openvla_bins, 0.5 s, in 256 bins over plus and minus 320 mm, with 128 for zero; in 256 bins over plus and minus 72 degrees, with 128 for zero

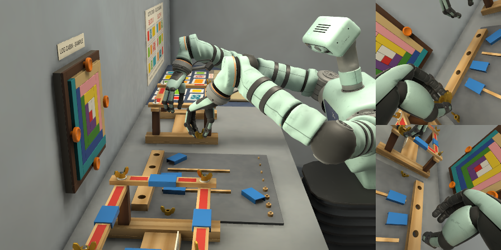R -39 -55 1358, 0 94 33, -59 27 -76, 28, tips 13 19 104, 17 60 105, 3 60 105. L 33 21 1147, 1 94 33, 91 13 -39, 9, tips 13 -27 104, 18 -49 105, 3 -48 105. Base. Camera 625, 0 -94 -33

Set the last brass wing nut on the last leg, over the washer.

128 128 128 128 128 128 88 128 128 128 128 128 128 128 128 128 128 128 128 128 128 128 0 128 128 128 128 128 128 128 128 128 127 188 128
